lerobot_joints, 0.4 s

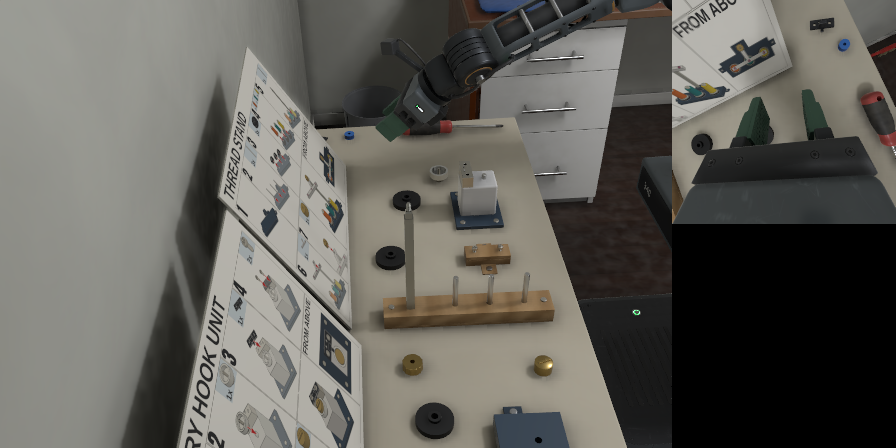R joints -4 28 86 146 -27 47, 688 0 120, 68 -20 -70, -30 -95 -1, 43. Torso joints 380. Base. Camera 747 1109 807, 4 -77 -63, -100 1 -8
{"j1.pos": -4.4, "j2.pos": 27.9, "j3.pos": 85.6, "j4.pos": 146.2, "j5.pos": -27.3, "j6.pos": 46.8, "grip.pos": 45, "t1.pos": 380.4, "forward.pos": 0.0, "left.pos": 0.0, "turn_left.pos": 0.0}

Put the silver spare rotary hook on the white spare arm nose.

{"j1.pos": -4.9, "j2.pos": 25.5, "j3.pos": 97.6, "j4.pos": 131.6, "j5.pos": -20.4, "j6.pos": 63.0, "grip.pos": 45, "t1.pos": 380.5, "forward.pos": 0.0, "left.pos": 0.0, "turn_left.pos": 0.0}
